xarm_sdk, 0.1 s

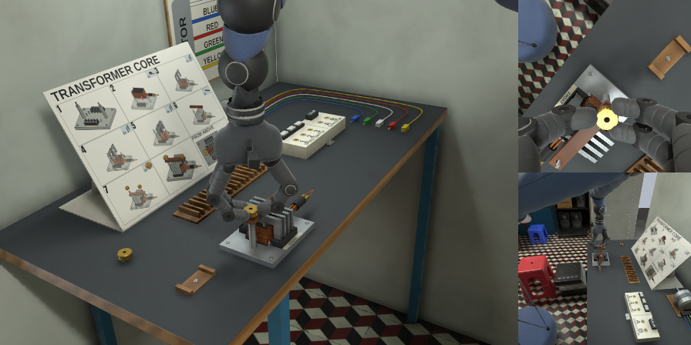R 548 -478 899, 0 0 -100, 94 -33 0, 13, tips 0 -19 159, 15 16 160, -15 17 160. Camera 834 262 1390, -34 -82 -46, -92 40 -5
arm.set_servo_cartesian([547.6, -477.9, 899.4, -179.9, -0.2, 70.8])
arm.set_gripper_position(73)
arm.move_thumb(0.0, -19.1, 158.7)
arm.move_index(15.2, 16.4, 159.7)
arm.move_middle(-15.2, 16.5, 160.0)

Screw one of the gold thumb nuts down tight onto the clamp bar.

arm.set_servo_cartesian([547.7, -477.9, 899.6, -179.9, -0.3, 79.3])
arm.set_gripper_position(84)
arm.move_thumb(0.0, -20.7, 158.7)
arm.move_index(15.2, 17.9, 159.7)
arm.move_middle(-15.2, 18.6, 160.0)
